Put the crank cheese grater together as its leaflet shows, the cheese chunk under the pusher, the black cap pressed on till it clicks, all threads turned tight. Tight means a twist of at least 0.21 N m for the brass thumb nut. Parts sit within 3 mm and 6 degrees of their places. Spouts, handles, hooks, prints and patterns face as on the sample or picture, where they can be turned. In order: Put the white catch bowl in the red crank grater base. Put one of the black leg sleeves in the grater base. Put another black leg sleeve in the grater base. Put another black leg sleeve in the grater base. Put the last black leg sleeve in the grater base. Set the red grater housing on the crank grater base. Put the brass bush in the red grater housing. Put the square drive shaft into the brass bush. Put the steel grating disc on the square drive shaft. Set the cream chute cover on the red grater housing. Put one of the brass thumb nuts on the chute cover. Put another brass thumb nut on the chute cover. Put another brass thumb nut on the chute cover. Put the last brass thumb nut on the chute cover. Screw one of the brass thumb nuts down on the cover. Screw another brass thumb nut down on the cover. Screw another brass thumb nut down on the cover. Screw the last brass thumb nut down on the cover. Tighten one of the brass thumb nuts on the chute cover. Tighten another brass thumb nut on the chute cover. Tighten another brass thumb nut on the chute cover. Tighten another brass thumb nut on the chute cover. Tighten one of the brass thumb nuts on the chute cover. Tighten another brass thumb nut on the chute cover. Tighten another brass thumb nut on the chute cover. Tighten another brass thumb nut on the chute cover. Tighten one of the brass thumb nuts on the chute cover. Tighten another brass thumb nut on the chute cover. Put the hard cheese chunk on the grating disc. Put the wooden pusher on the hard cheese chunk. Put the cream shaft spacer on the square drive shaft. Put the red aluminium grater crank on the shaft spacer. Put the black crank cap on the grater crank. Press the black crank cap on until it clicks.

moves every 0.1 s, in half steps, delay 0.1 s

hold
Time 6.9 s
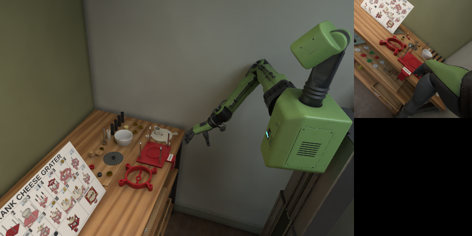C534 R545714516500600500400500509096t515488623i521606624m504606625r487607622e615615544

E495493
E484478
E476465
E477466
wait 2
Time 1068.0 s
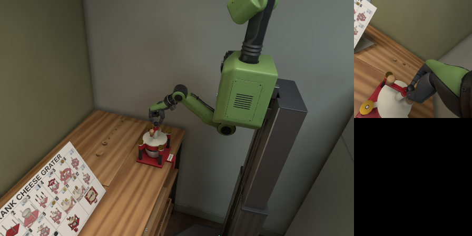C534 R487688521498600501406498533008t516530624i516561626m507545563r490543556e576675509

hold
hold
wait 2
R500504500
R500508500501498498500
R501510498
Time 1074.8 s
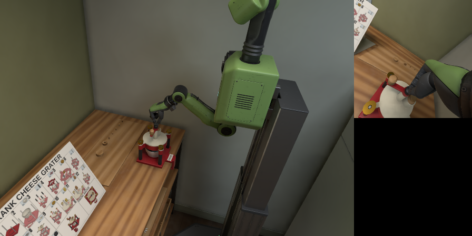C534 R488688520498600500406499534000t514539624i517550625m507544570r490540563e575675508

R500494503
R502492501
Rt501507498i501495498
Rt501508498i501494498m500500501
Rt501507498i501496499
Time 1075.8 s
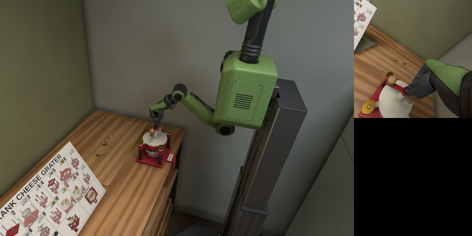C534 R488687521500600500406500535000t514539625i517549625m507544572r490540564e575675509

Rt500486500i498519501r500500502
Rt500485500i498520501m499500502r500500502
Ri499516499
Ri499506499m500500501
hold
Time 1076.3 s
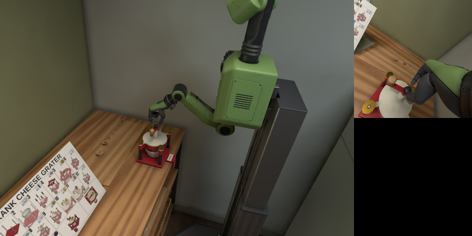C534 R488687521500600500406500535017t514525624i515569626m506544574r490540566e575675509

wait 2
Rt500501500
R501506498
R502514497500498500500
R501520498
R500520500
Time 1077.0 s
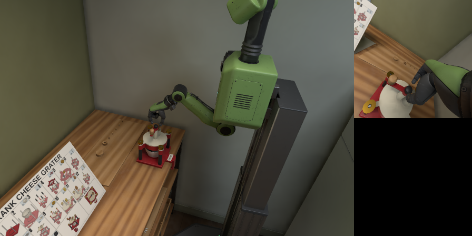C534 R488689521500600500406500534018t515524624i515570626m507544575r490540566e576675508

R500512500
hold
hold
Rt500502500i500497500
Rt500505500i500494500
hold
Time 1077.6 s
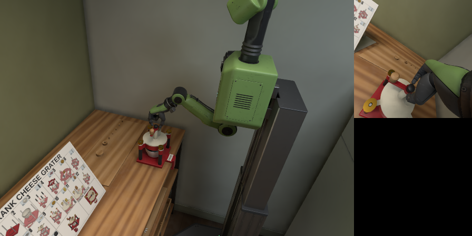C534 R488691521500600500406500534015t515526624i515568626m507544574r490540566e577675508

Rt500504500i500494500
Rt500504500i501494500
Rt500504500i501493500
Rt501501500i501496499
Rt501504499i501494498m500500498r500500498
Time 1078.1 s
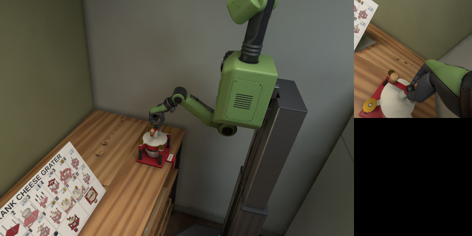C534 R488691521500600500406500534009t515529625i515562626m507544575r490540566e577675508

Rm500500497r500500497
Ri500496498m500500497
R500498500i500496499m500500497r500500497
R500494500
R498492499m500500497r500501498
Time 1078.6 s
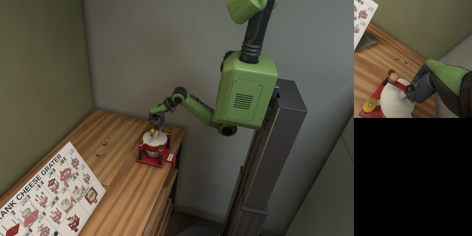C534 R488691521500600500406500534009t515529625i515562626m507544570r490540562e577675508

hold
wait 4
Rt500503499i500497499
Rt500501500i500499500
Rt500499500i500501500
Rt500497500i500503500
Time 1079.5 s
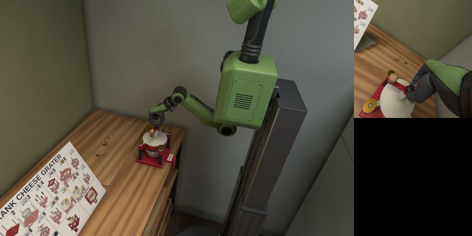C534 R488690521500600500406500534010t515528625i515563626m507544568r490541561e576675508

Rt500496500i500504500
Rt500494500i499508500m500500501r500500501
Rt500497500i500506500m500500502r500499503
Rt500499500i500503500r500499504
Rm500500502r500499504
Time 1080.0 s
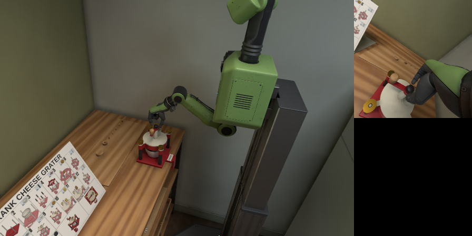C534 R488690520500600500406500534019t515523625i515571626m507544570r490541563e576675508

Rm500500502
R500494500i500499499
R500480500m499500502
R499468502500502500500
R499462502m500500502
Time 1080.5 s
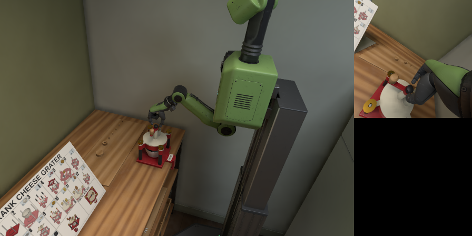C534 R488688521500600500406500534019t515523625i515570625m506544573r490540566e574675508

R500468500
hold
R500496500
hold
hold
hold
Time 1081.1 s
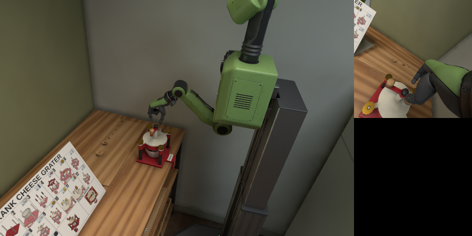C534 R488682521500600500406500535019t515523625i515570625m507544574r490540566e571675509

R500486500500500500500t500494499i500507500
R503472500t500485499i500515500
R504468498500502500500t500482500i500518500
R506472499
R503482500
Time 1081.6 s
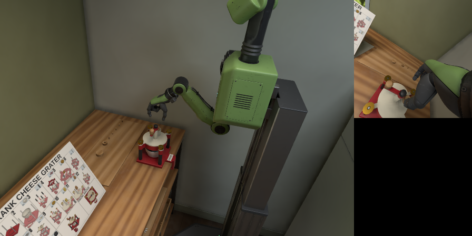C534 R489677520500600500407500536045t515506625i515588625m507544574r490540566e568675510

hold
hold
hold
hold
hold
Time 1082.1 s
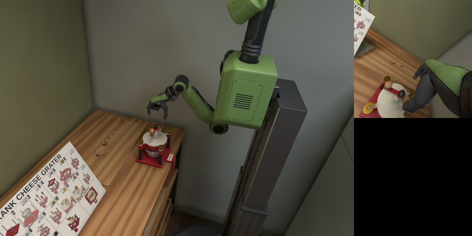C534 R489676521500600500407500536047t515504625i515589625m507544574r490540566e567675510

hold
hold
hold
hold
hold
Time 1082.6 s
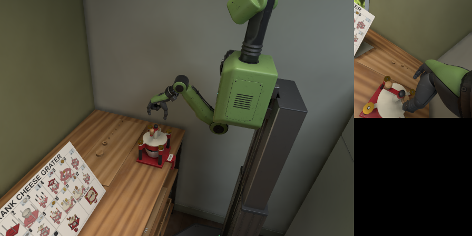C534 R489676521500600500407500536047t515504625i515589625m507544574r490540566e567675510

done
